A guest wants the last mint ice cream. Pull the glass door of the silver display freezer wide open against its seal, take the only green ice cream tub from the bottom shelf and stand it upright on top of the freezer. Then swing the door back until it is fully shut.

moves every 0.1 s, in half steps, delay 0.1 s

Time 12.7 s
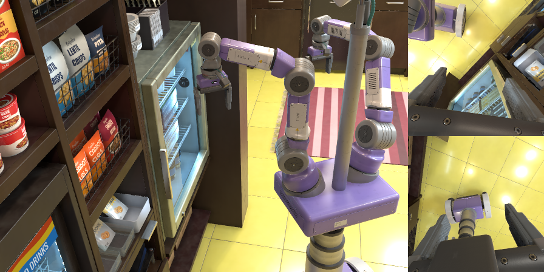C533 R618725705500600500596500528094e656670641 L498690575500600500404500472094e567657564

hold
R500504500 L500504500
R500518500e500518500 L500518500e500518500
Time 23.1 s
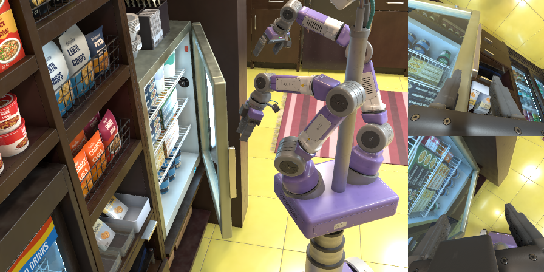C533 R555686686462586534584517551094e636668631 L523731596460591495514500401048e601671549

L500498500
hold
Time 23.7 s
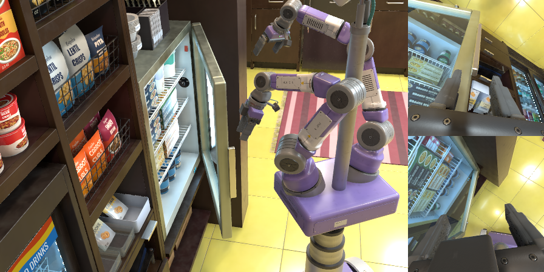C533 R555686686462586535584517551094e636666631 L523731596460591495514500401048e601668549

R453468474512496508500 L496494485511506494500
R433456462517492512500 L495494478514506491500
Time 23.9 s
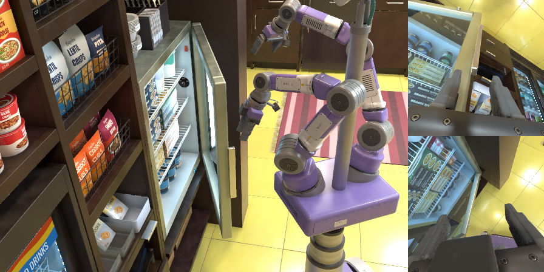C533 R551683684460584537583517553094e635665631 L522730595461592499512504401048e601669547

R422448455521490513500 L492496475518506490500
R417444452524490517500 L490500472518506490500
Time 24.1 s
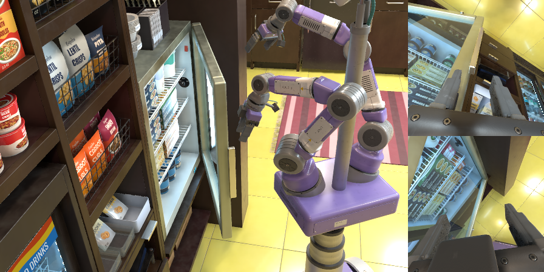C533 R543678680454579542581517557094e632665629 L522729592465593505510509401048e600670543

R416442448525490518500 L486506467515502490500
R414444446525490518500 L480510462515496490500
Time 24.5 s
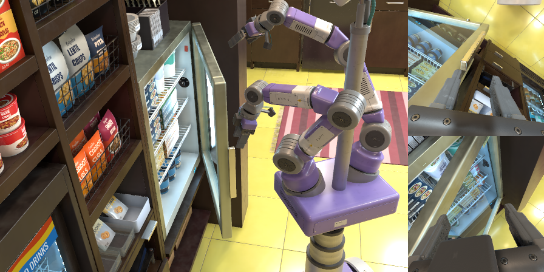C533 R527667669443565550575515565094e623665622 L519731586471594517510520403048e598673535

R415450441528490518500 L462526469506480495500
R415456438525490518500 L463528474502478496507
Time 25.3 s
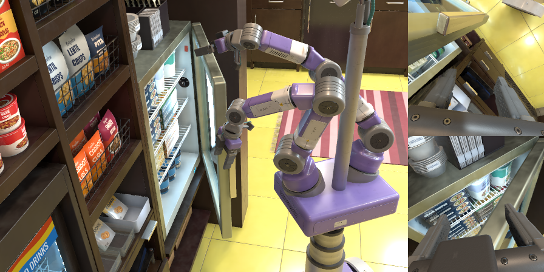C533 R493661644431540561568506573094e599675606 L503743574473595514540524411064e586665543

R510574512483512483500 L469532481500478500500
R512568511483510483500 L469532481500480500500
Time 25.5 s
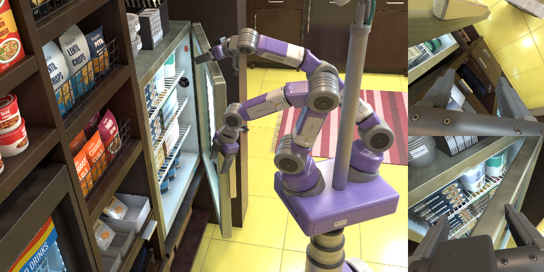C533 R493670644437547562572505569093e596677606 L498747571472595511549524416068e582663546

R503582510482508484500 L477526488498486501500
R489588506479504487500 L481518495498490501500
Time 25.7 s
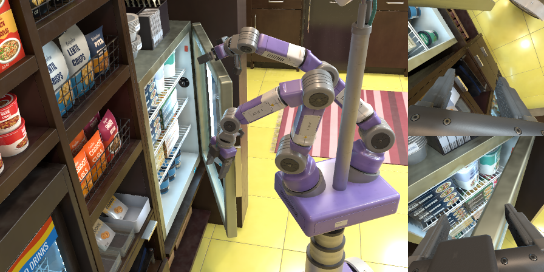C533 R497670646442550564575501567094e596678606 L496750569471595509555524420068e577661549

R476588502477502491500 L486510499499494498500
R488504505500500500500 L494502505499502498503
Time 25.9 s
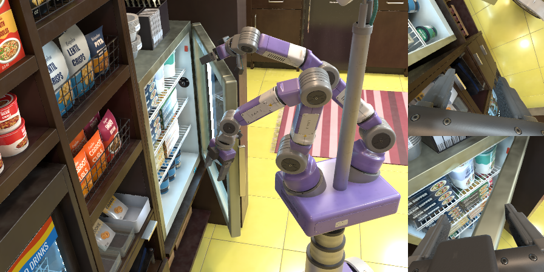C533 R499671646444551566576498565094e595678605 L495752568471595508557524421068e575660550

R488504505
hold
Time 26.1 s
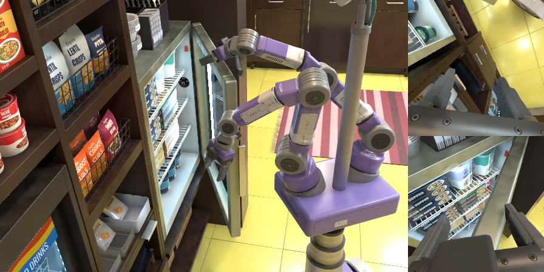C533 R497671646445549568575492566094e595678604 L494752569471596508556523421069e575660550

L503496500
hold
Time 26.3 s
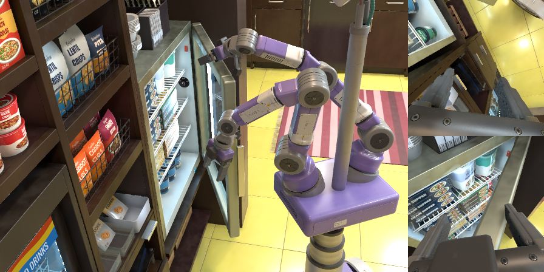C533 R497671647444549567575496566094e595678605 L494752569471596508556523421071e575660550

hold
R502502490491502502500
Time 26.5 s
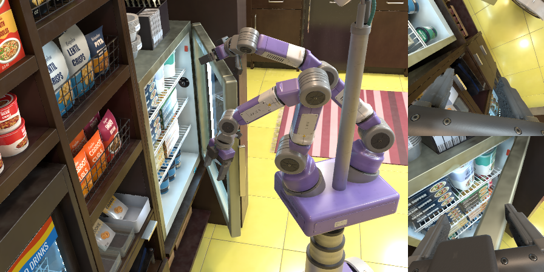C533 R498671647444550566575497566094e596678605 L494752569471595507556523420071e576660550

R510500481487506503500
R524498460481510505500
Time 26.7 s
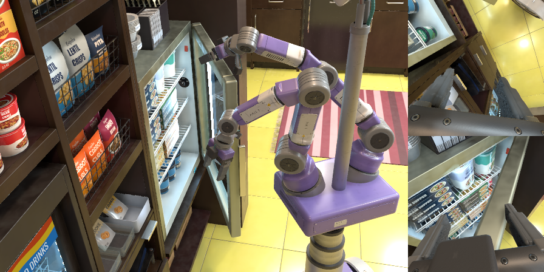C533 R498670646445551566576500565094e596677605 L494752569471596507556523420071e576660550

R534502441475514508500
R532514429469518507500
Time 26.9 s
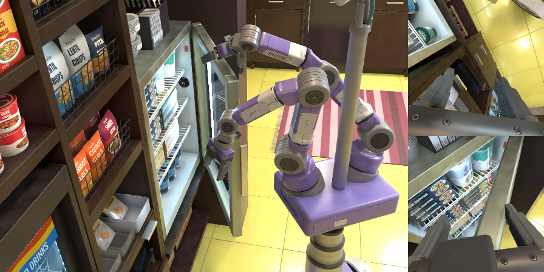C533 R501670643446554565579506561094e597677604 L494752569471596507556523420071e575660550

R523530424468522505500
R508538428474522506500
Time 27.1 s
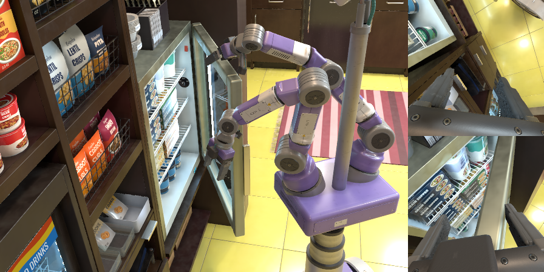C533 R505672636449560562583514554094e599675602 L495752569471595507556523420071e575660550

R501540442478520505500
R500540456480518504500
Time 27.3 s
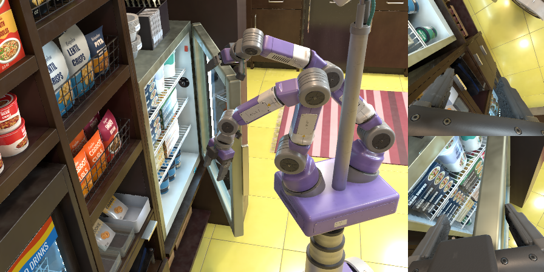C533 R505676629453564561587520546094e598675599 L494752569471596508556523421071e575660550

R498534466484516503500
R498524476491512502500
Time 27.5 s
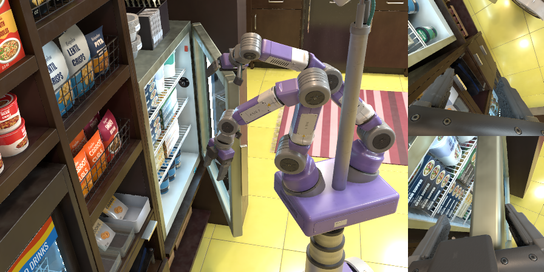C533 R505680624456568559589524538094e597676596 L494752569471595507556523420071e575660550

R496516483496506501500
R499506493
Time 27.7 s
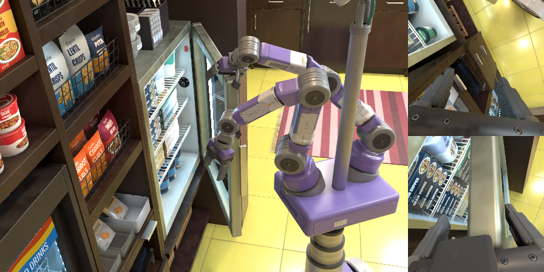C533 R505682622458569559590526534094e595678595 L494752569471596507556523420071e576660550

hold
R497504497500500500500
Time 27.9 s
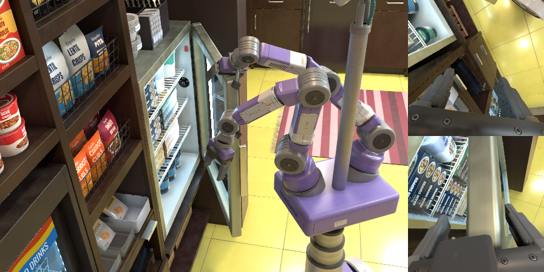C533 R505683622459569559591526533094e595678594 L494752569471595507556523420071e575660550

hold
hold
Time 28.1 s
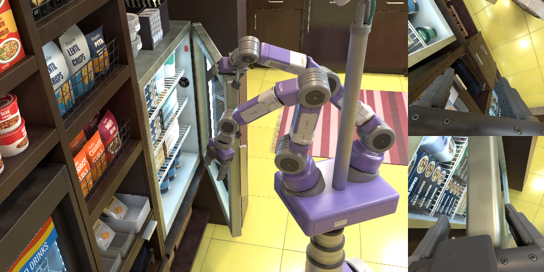C533 R505683622459570558591526533094e594678594 L494752569471595507556523420071e575660550

R498502501502500499500 L495508497501496502506
R502500506 L486516493501492502500
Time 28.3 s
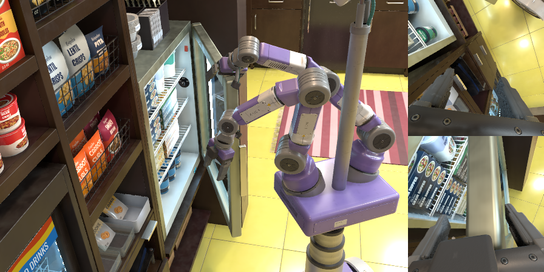C533 R505683621459570558591526533094e594678594 L494752569471595508556523421071e575660550

R507498512497498497500 L477530488502486499500
R515494521496498495500 L470542483502478499508
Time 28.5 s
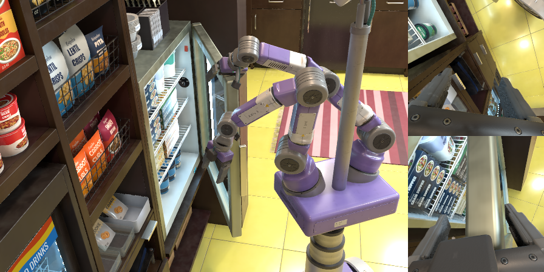C533 R506683622459571558591525533094e594678595 L492754568471595507559524423077e574660551

R524492532494496492500 L462558482503472500500
R535492539488496489500 L457570486505468503507
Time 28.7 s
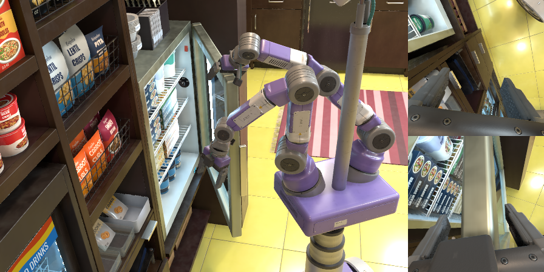C533 R508682625461573556591523534094e595678596 L489760566471595505567524429085e567659553

R549496547484494484500 L457578502508466504500
R560500554483490483500 L458582519511466501500
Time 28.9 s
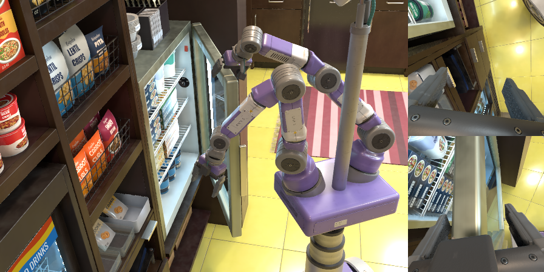C533 R512682629463578551592521534094e596677600 L484768565469595504575527439092e557659557

R579504567482488481500 L461580537514468501500
R587506565478482479500 L462578555517470502500
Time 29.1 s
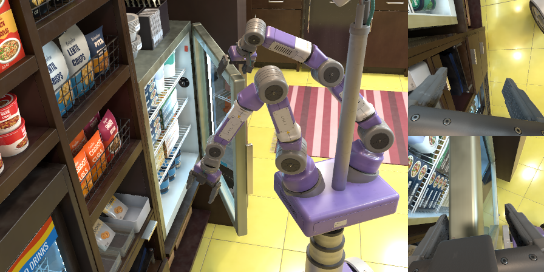C533 R519682634466583544591517538094e600674605 L479777567469595504582529450092e545660560

R592508564481476480500 L464578563518470500500
R591510557482472481500 L462576567518472500500
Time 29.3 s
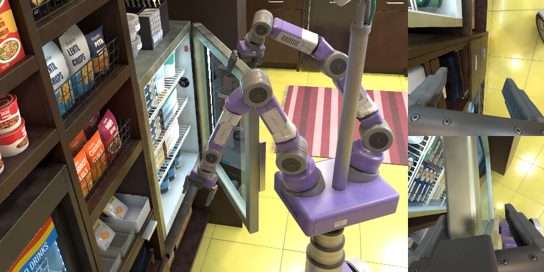C533 R526682640469587538590514542094e607670612 L476784572468595506586532459092e533664564

R596504551486472483500 L465574568521474501500
R599496551491474486500 L468574571524474501500e416562502
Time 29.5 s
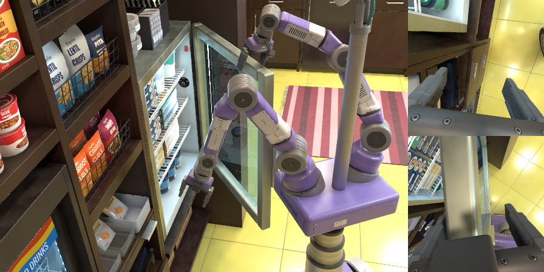C533 R538683647473592526584510553094e616667618 L471795580467594510590534474092e522670567

R597494555494474489500 L467572574525474502500e421568495
R594494557495474491500 L468570571525476502500
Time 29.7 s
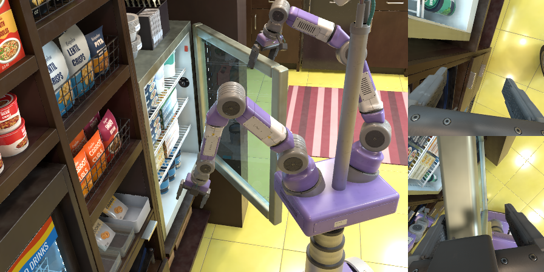C533 R549683653474594522579508561094e625664622 L467803588466593515592536487092e513676568

R590496563496474493500e561498530 L471568568527476501500
R587496565498476494500 L471564565528476503500
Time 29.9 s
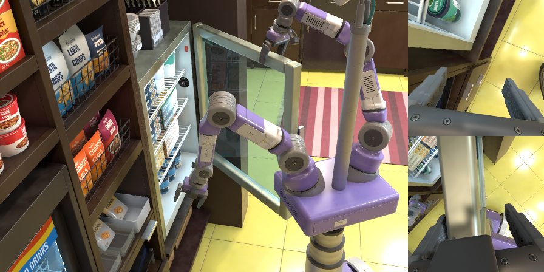C533 R559682660475595518573506568094e633663624 L463811596464591520593538499092e505685567

R584498571500480497500 L471560563529478504500
R581498573502480499500 L473558561531480503500
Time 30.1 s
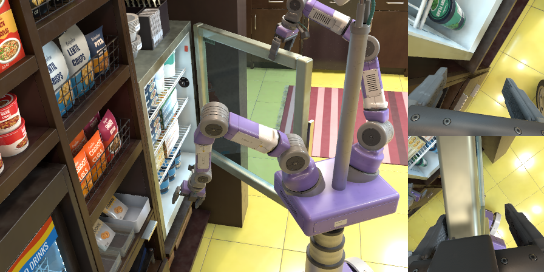C533 R569682668475596515566505575094e639663628 L460818602460588526592538511092e498694566

R578498576506482501500 L473556558531478503500
R573498580507484502500 L475554557529478504500
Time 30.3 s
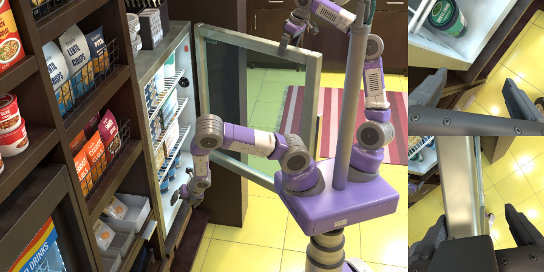C533 R578682676474596514560505580094e644664630 L457825609457584533590537523092e493703563

R571500584507484502500 L476550553529478504500
R567502588508484504500 L475548552529478504500
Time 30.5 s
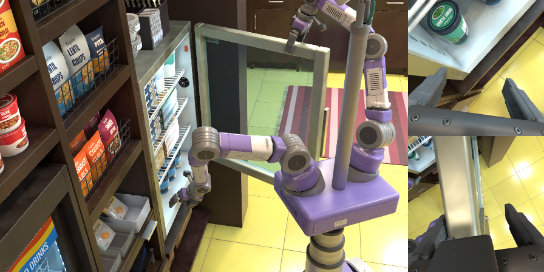C533 R586681685472595515555503583094e648664631 L455831615453580538587535535092e489714561

R562506589511486507500 L473546548528478506500
R557508588514490507500 L472542544528478506500
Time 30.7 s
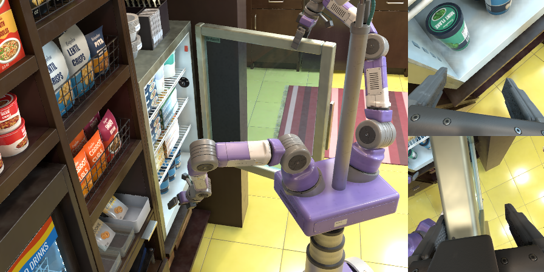C533 R593682695469594516550502586094e650666635 L452836620449575542583531546092e487725559

R547508583514492507500 L469540538526478507500
R534508573511492507500 L465538536526476507500
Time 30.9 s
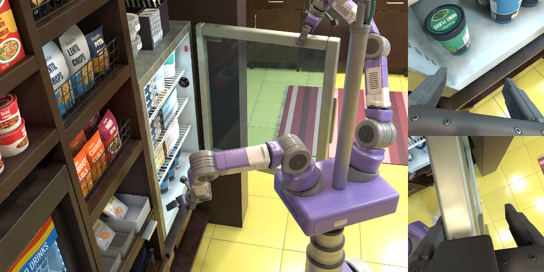C533 R599682704466592520547499588094e652668638 L449841625443569544578528556092e487735557

R525508559509494505500 L463534533526476507500
R520506546508496504500 L465530526522478508500
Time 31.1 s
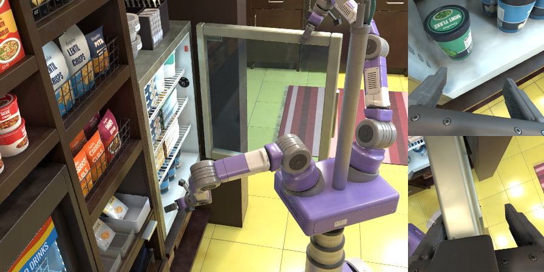C533 R602683712463590522544497590094e652670642 L445845628437564545572524566092e487746557

R514502530505498503500 L473520517516484507500
R508502516504498502500 L480510511511490504500
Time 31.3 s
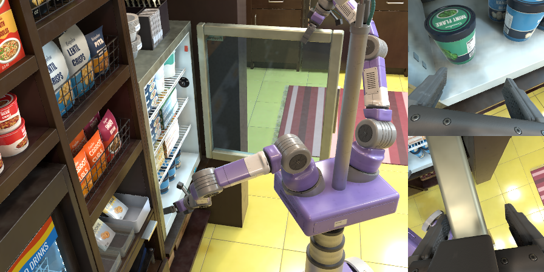C533 R604684716462589524543495590094e652672644 L441849631432558545565520573092e488755557

R504502507
L498502501501498502500
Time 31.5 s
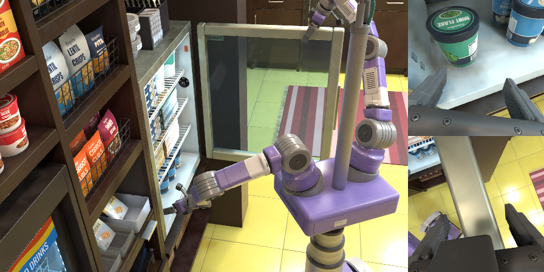C533 R605684718461589524542494590094e652673645 L439849632430556544563519575092e489759558

hold
L500500500500500500500
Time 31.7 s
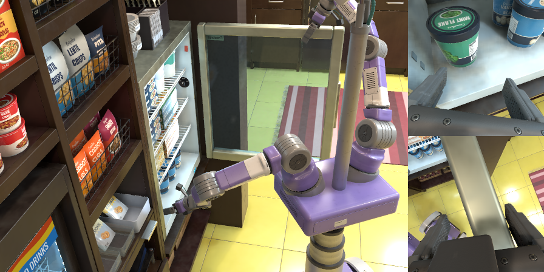C533 R605684718461589525542494590094e652673645 L439850632430556544563519576092e490760558

hold
hold
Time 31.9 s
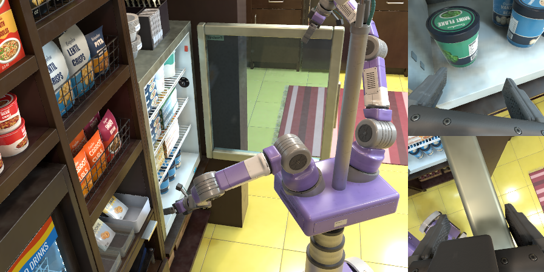C533 R605684718461589524542494590094e652673645 L439850632430556544563519576092e490760558

L493502504503496500500
L484506506505492503500
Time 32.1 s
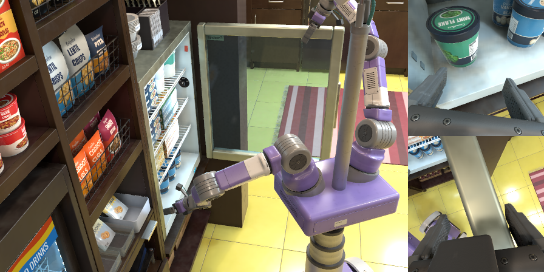C533 R605684718461589524542494590094e652673645 L439850632430556544562518576092e490760558

L472510510509488505500
L463512515512482505500
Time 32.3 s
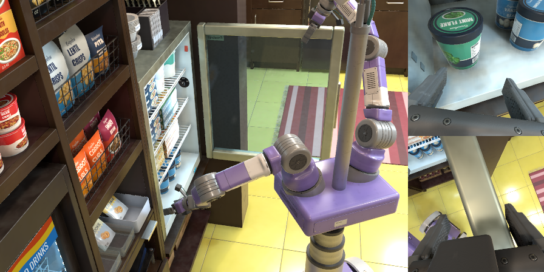C533 R605684718461589524543494590094e652673645 L437851633427553543559517579092e490762559

L457514514514480507500
L455512514516478507500
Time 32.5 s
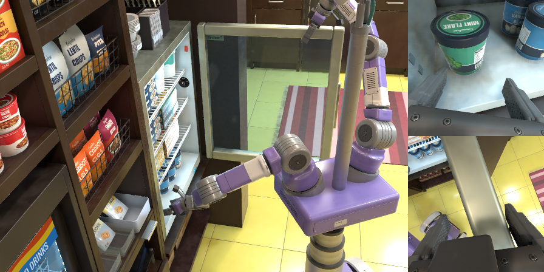C533 R605684718461589525543494590094e652673645 L432852634423550540553514584092e491766561

L454510507515480509500
L458506506514482507500
